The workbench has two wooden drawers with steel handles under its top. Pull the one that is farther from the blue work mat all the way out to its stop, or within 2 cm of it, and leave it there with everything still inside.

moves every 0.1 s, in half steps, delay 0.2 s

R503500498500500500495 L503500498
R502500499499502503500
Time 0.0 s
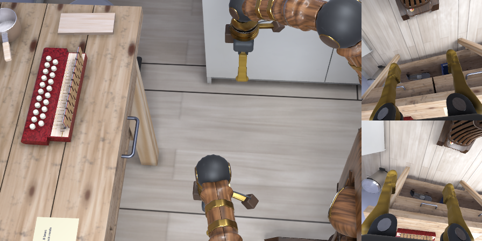C562 R519825463500600500491500400100e566727417 L499835367500600500491500400100e520766294

R498504497494506506490
R491508492489512513500 L504498500
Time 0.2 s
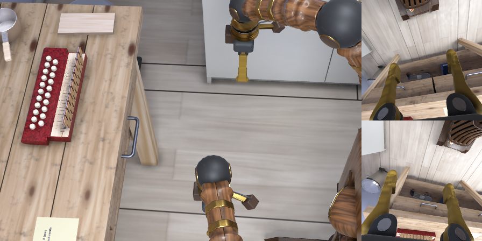C562 R518825463499600500490499400092e566727417 L498835367500600500491500400100e520766294

R481516487483520519495
R471524482482524524500
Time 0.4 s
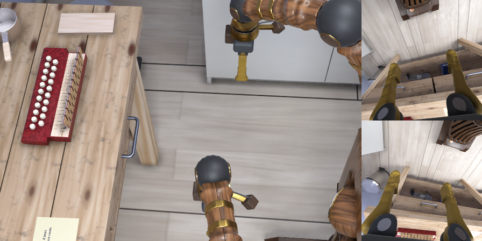C562 R518826462497600497488497401090e566726419 L498835367500600500491500400100e520766294

R466530476478526526495
R461536471477528529500
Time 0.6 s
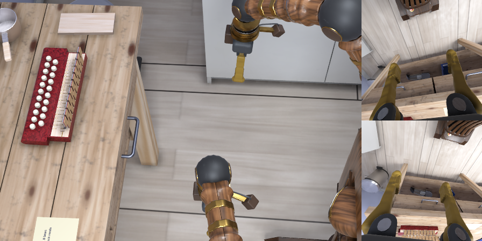C562 R515828461490599492481490402085e568726422 L499835367500600500491500400100e520766294

R459542468476530530494
R456544467476530530500
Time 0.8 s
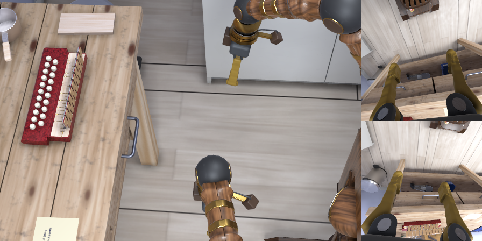C562 R512831459481597487475482405080e569727428 L499835367500600500491500400100e520766294

R455546466476528530495
R455546466476528530500
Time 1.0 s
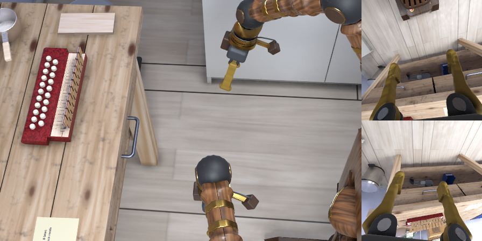C562 R508835456471594482468473409074e570728434 L499835367500600500491500400100e520766294

R455548466476528530495
R455548466476530532500
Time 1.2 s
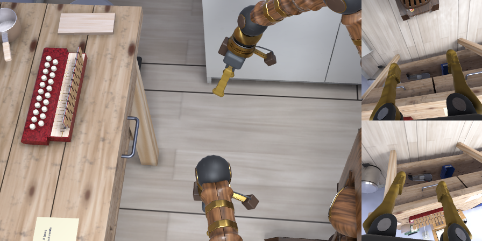C562 R502841452459588477463461416065e572731443 L499835367500600500491500400100e520766294

R458548466476530532495
R458546466476530530500
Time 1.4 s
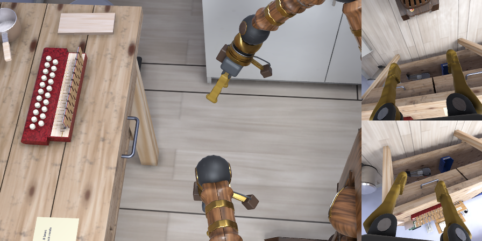C562 R499844450452584475460454421064e574736455 L499835367500600500491500400100e520766294

R461546467476530530495
R461542471476528527500
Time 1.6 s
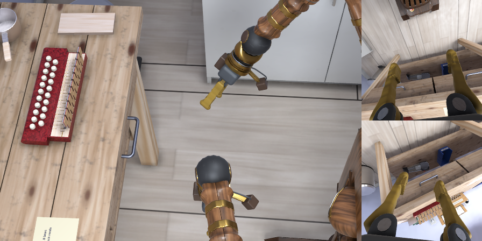C562 R495849446443578474458445428059e579748469 L499835367500600500491500400100e520766294

R463538479479528528500e515700583
R463534487481528527495e491664542
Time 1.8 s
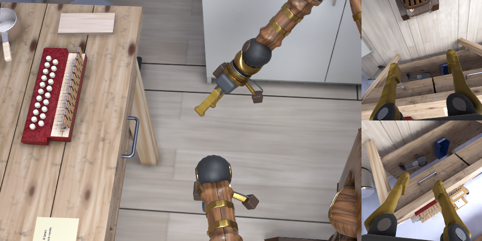C562 R491853442435571473457437435054e584766483 L499835367500600500491500400100e520766294

R461534488481528527500e472632516
R460534486481528527496e453602499
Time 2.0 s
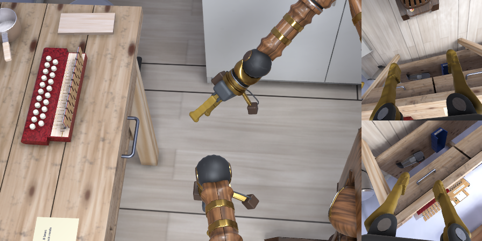C562 R486857440427563475457429444049e586782488 L499835367500600500491500400100e520766294

R457536481479528528500e440588488 Le493518508
R452536476476528530500
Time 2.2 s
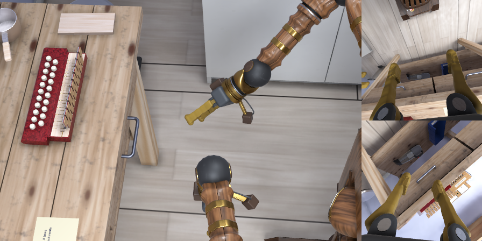C562 R482861439420556479458423452044e585791489 L499835367500600500491500400100e520766294

R447538475474528531500
R444536474474528531500
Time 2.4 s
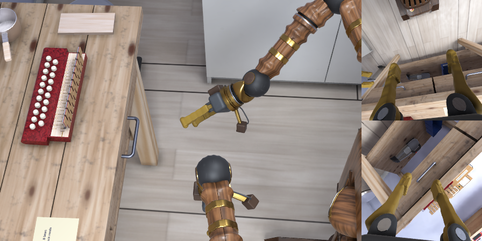C562 R478864437414548482461416461044e582798488 L499835367500600500491500400100e520766294

R443532477476528530500
R444528479476528532500
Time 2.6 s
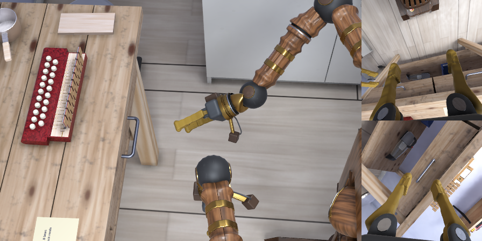C562 R474866436410541486465412468044e577805486 L499835367500600500491500400100e520766294

R446524485476528532500
R448518490476528530500
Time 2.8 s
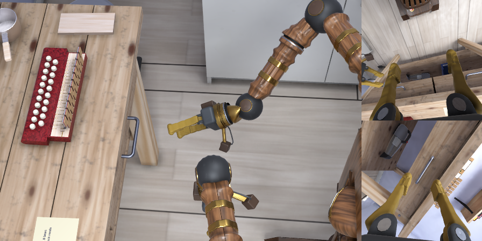C562 R469869435406532491470407478044e572811483 L499835367500600500491500400100e520766294

R455510493477526529500
R463506496478524526500
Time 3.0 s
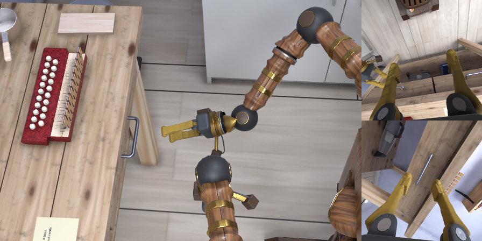C562 R464871434403523497477404487044e567816479 L499835367500600500491500400100e520766294

R474502499482520521500
R483500498488514516500
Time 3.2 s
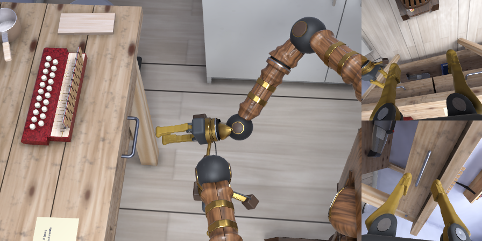C562 R460871434401515503485401494044e564821476 L499835367500600500491500400100e520766294

R493498499493508508500
hold
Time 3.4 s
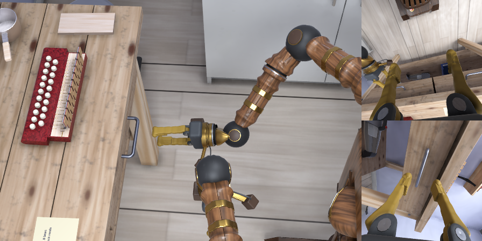C562 R458871434401510508490401500044e562824473 L499835367500600500491500400100e520766294

hold
hold
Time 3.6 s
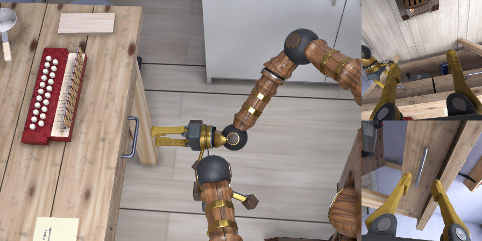C562 R457871434401509509491400501044e561825472 L499835367500600500491500400100e520766294

hold
hold
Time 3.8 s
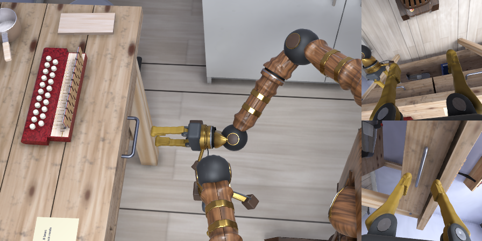C562 R457871434401509509491400501044e561825472 L499835367500600500491500400100e520766294

R503496498
hold
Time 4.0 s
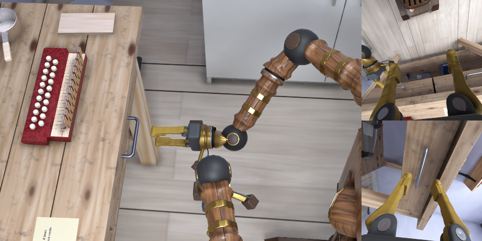C562 R457872434401509509491400501044e561825472 L499835367500600500491500400100e520766294

hold
R504498500
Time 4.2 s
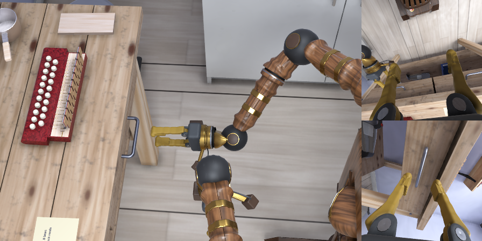C562 R457871434401509509491400501044e561824472 L499835367500600500491500400100e520766294

hold
hold
